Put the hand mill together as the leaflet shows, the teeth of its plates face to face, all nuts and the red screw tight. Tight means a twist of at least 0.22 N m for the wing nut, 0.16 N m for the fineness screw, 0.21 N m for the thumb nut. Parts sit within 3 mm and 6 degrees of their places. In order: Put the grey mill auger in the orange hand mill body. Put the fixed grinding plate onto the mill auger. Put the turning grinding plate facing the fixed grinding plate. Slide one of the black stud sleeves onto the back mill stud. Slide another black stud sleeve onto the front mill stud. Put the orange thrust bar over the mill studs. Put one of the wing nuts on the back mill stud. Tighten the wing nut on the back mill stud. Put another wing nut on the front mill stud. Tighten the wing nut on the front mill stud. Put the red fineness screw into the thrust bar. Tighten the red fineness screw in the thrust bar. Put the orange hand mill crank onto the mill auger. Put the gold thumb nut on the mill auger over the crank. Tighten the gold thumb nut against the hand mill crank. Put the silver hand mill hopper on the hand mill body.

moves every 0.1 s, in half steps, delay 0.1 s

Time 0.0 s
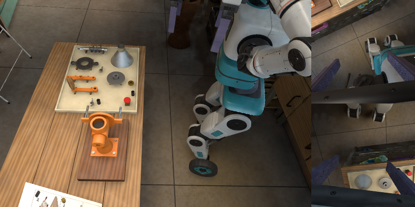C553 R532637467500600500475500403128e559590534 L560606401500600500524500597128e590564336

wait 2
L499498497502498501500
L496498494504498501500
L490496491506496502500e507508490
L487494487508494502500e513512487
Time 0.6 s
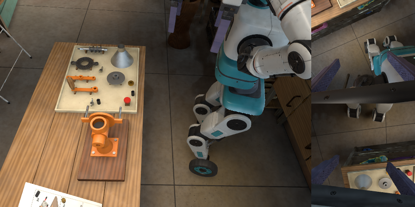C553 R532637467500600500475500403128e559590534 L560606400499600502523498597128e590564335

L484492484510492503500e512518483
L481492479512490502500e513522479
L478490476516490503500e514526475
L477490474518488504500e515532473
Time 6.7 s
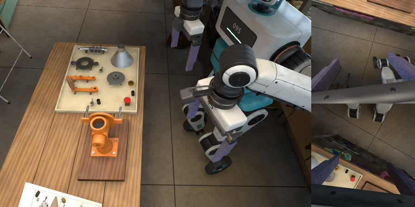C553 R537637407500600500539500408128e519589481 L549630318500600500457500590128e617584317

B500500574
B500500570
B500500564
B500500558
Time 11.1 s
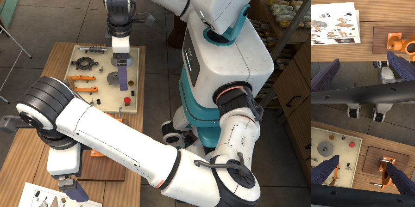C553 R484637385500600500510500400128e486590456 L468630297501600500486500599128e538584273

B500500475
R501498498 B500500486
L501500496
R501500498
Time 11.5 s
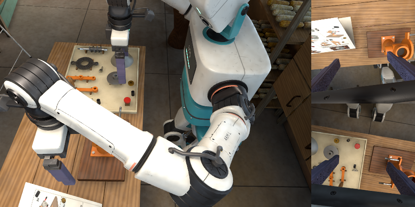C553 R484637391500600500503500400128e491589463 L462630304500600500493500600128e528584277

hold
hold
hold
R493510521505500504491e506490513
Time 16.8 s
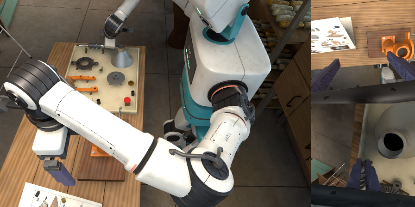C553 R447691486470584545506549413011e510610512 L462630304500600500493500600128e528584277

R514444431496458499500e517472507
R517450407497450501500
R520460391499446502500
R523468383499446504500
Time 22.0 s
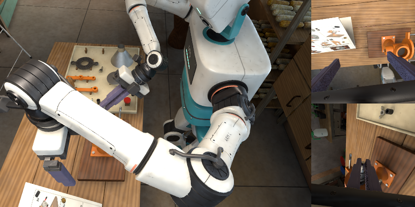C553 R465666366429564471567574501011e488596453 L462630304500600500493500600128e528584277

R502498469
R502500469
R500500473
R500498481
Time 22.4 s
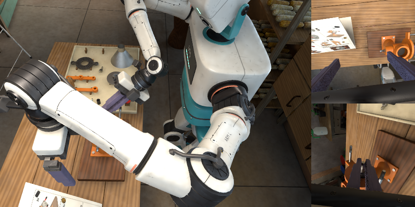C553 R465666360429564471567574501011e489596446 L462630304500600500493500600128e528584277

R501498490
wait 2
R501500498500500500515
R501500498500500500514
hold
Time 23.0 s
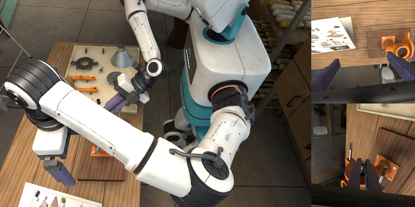C553 R465666358429564471567574501011e489596443 L462630304500600500493500600128e528584277

hold
hold
hold
R500502513
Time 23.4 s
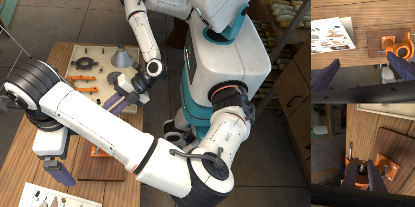C553 R465666357429564471567574501025e489596443 L462630304500600500493500600128e528584277

R499502535
R492502563494506492506
R482504587486518479500
R471508602481530467520
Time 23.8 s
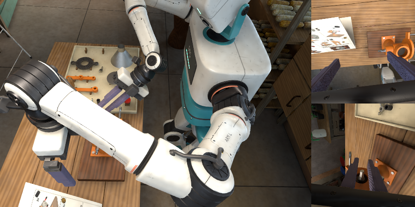C553 R464666367431566471570571496025e488596451 L462630304500600500493500600128e528584277

R463512608481536462500
R457514608480538464528
R453514607482540465500
R451514606484542465511
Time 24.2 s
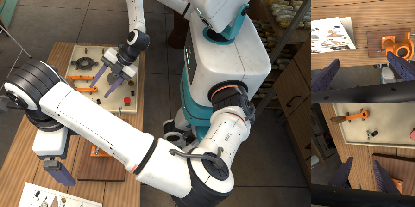C553 R456669391444580477581547466056e491600477 L462630304500600500493500600128e528584277

R449516605486542466500
R449516605488542467510
R449516605489544469500
R449518605493544470511
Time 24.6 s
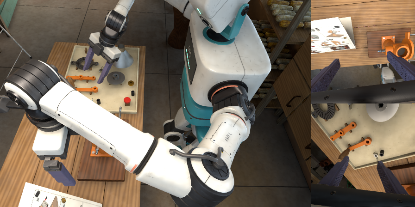C553 R445672415460590483574521436077e497605495 L462630304500600500493500600128e528584277

R450520604495546471500
R450522604497548470513
R447524605499550470500
R448530601501552471504
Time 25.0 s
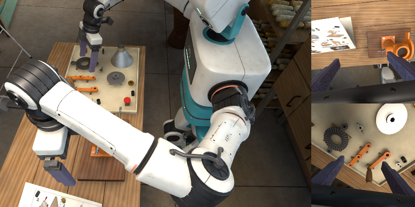C553 R434677438478597490550503413101e500608500 L462630304500600500493500600128e528584277

R451538600505554472500
R458544583506552475500
R471550558509544480500
R486542531508528488500
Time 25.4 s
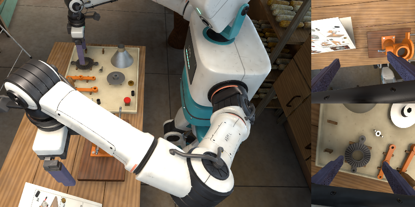C553 R424685457497600497512497401105e495613493 L462630304500600500493500600128e528584277

R494520511506512496500
R497504503
hold
R498500499499500502500
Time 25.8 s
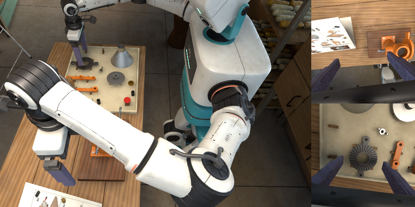C553 R423689460501600500503500400105e492616488 L462630304500600500493500600128e528584277

R500500500
R500500500
R500512500
R498532499
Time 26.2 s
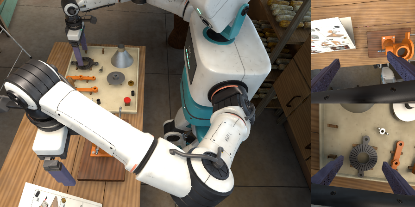C553 R423690460500600500503500400105e492616488 L462630304500600500493500600128e528584277

R498544499
R500542500
R501532498
R500522500
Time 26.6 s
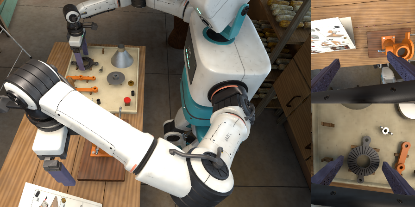C553 R423699460500600500503500400105e492620488 L462630304500600500493500600128e528584277

R500512500
R500506500
hold
hold
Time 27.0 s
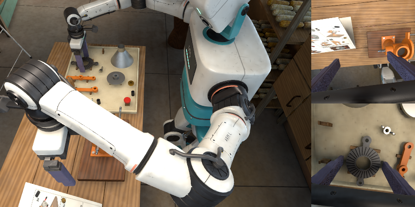C553 R423701460500600500503500400105e492621487 L462630304500600500493500600128e528584277

R500498500500500500460
R500498500500500500460
R500500500500500500460
hold
R500500500500500500460
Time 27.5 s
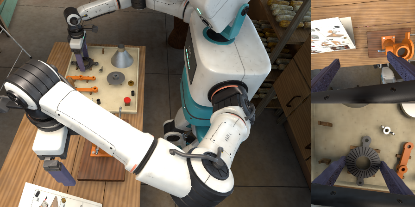C553 R423701460500600500503500400090e492621487 L462630304500600500493500600128e528584277

R500500500500500500490
R500500500500500500490
R500500500500500500490
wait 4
R500476500498504499500
R504452495494514500500
R515432473478542497500
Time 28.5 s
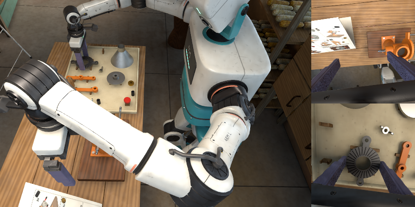C553 R423698460500600499501499400090e492620488 L462630304500600500493500600128e528584277

R526426452465572491500e523476541
R534434433457586482500e526486544
R542448417455588475500e530496545
R548460408454588466500e526508542
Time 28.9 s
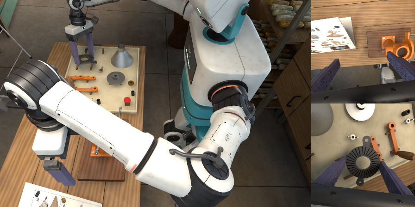C553 R429684448501596472448477418090e496616496 L462630304500600500493500600128e528584277

R550462403452586459500e527514540
R553468400453582451500e526520536
R554470398455576444500e524520531
R555472396455570437500e520520523
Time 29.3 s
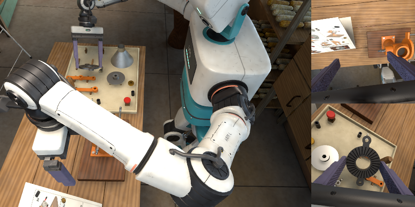C553 R440676427502580441405483475090e503618505 L462630304500600500493500600128e528584277

R553472395454566433500
R555474396454560426500
R555474396454554420500
R552478397454548416500
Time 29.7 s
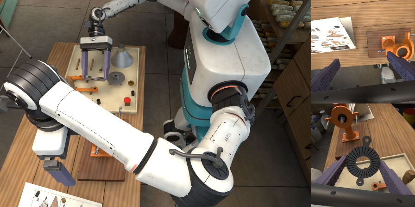C553 R452671404503555416408535520090e506624509 L462630304500600500493500600128e528585277

R550478398454540414500
R547480402456530410500
R543482405456524408500
R534486414460516416500e492574460
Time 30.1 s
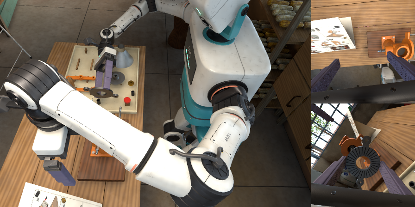C553 R462666382503522402458589518090e506635506 L462630304500600500493500600128e528585277

R523490430466508428500e495566458
R511496459480504458500
R504498487
R503498499498500499500
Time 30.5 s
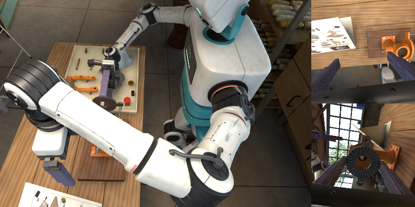C553 R466665370502500400500600500090e505648499 L462630304500600500493500600128e528584277

hold
hold
R500498500
hold
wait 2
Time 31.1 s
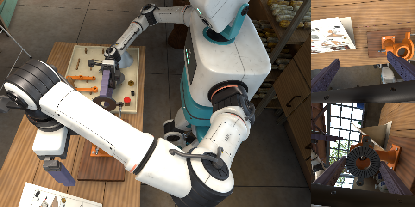C553 R466665370502500400500600500090e505649499 L462630304500600500493500600128e528584277

hold
R504498495
R506498489
R504498487
R500498487
R500498487
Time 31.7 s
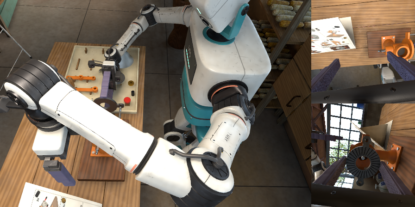C553 R467664368502500400500600500090e505649498 L462630304500600500493500600128e528584277

R501500484
R502500467
R502500454
R502500448500500500500
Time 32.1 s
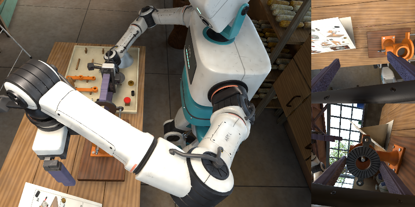C553 R467664363502500400500600500090e503650495 L462630304500600500493500600128e528584277

R503500451
R502500467
R501500484
hold
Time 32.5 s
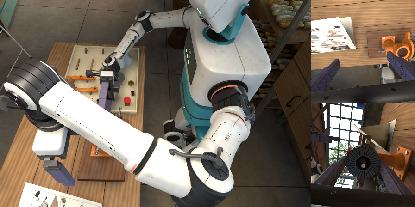C553 R467664353502500400500600500090e499652487 L462630304500600500493500600128e528584277

R501500496
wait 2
R501500498500500500514
R501500498500500500512
hold
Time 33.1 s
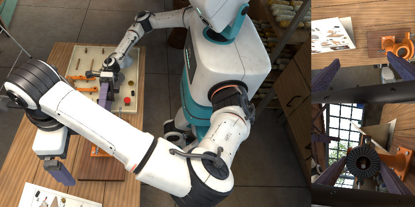C553 R467664353502500400500600500090e499652487 L462630304500600500493500600128e528584277

hold
hold
hold
R500500515501500503500
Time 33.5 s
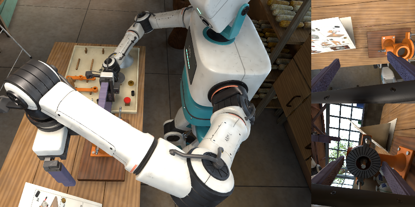C553 R467664352502500400500600500102e499652486 L462630304500600500493500600128e528584277

R500500538506500506500
R500504565519498519492
R499508588534494536500
R498510598545490548482
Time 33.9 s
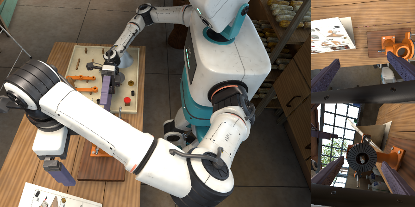C553 R467665363502511401489599510102e500646493 L462630304500600500493500600128e528584277

R497514600551486550500
R497516600551480550473e518368535 Le500500500
R497516600552476548500
R497518600552472546491
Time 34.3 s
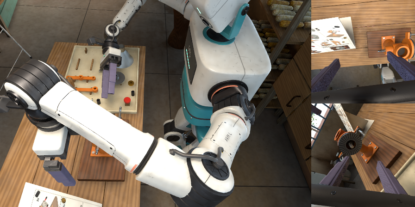C553 R467668385502546411451578540075e503618505 L462630304500600500493500600128e528584277

R498520598554466543500
R500522599555462539492
R498522598553460536500
R496524596553456532490e507446483
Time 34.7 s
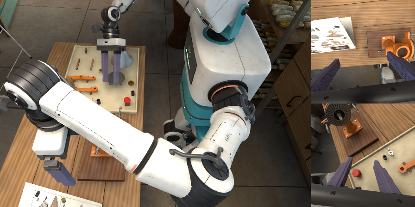C553 R467672406501577436421540546058e508600508 L462630304500600500493500600128e528584277

R497526594555452526500
R498530590556450522496
R498536584555450518500e482482471
R498544571551452512500e472496464
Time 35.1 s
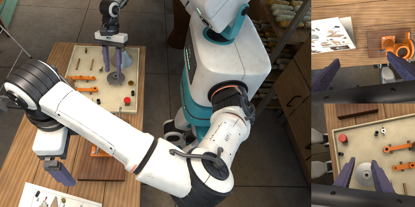C553 R466678426501596472403508523044e509591504 L462630304500600500493500600128e528584277

R498554552544456506500e464502455
R498546531532468504500e468508462
R500522513
R501506503504498501500
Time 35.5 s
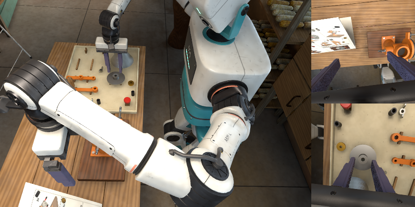C553 R466687436500600499400500497044e503591496 L462630304500600500493500600128e528584277

hold
hold
hold
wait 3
R500522500
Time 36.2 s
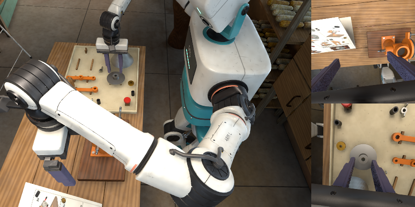C553 R466688436500600500400500497044e502592496 L462630304500600500493500600128e528584277

R499542502e487530500
R499546502e488540505
R500538500e491532503
R500528500
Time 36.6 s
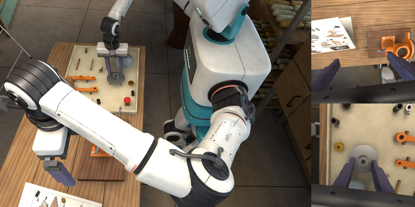C553 R466695436500600500400500497044e500597496 L462630304500600500493500600128e528584277

R498518499500500500500
hold
R500502500
R502500501500500500460
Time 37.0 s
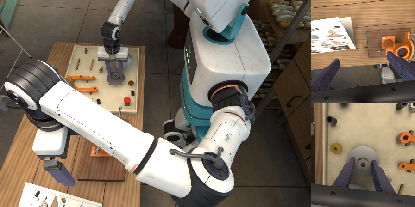C553 R466699436500600500400500497044e499600496 L462630304500600500493500600128e528584277

R500500500500500500460
R500500500500500500460
hold
R500500500500500500460
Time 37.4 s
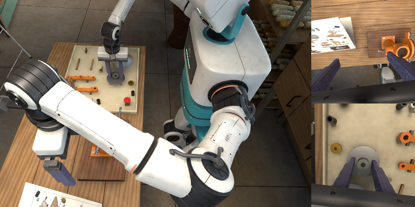C553 R466699436500600500400500497040e499600496 L462630304500600500493500600128e528584277

hold
hold
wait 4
R500474500496500501500
R500448494492502499500
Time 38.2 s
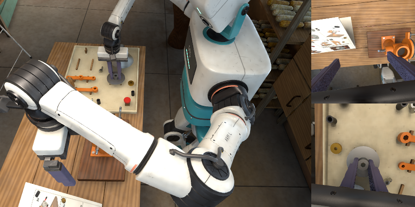C553 R466699436500600500400500497026e499600496 L462630304500600500493500600128e528584277

R500430475475504498500
R501424452459506497500
R502434435450506499500
R501450425450506499500
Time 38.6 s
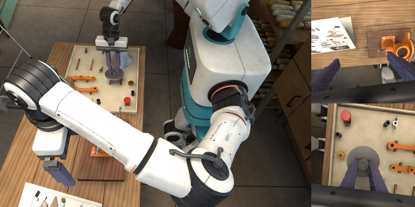C553 R466684429501597477400501500026e505599504 L462630304500600500493500600128e528584277

R501460418449506496500e514530523
R500464414447506494500
R499468411447506494500
R499472411447506495500
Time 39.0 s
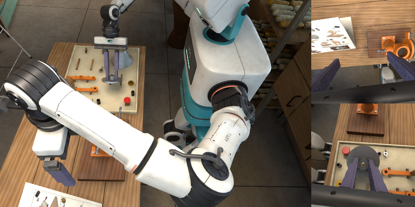C553 R467675411502581442400505503026e509606509 L462630304500600500493500600128e528584277

R500474410447506494500
R502474408447506494500
R502476408447504494500
R502478408448504492500
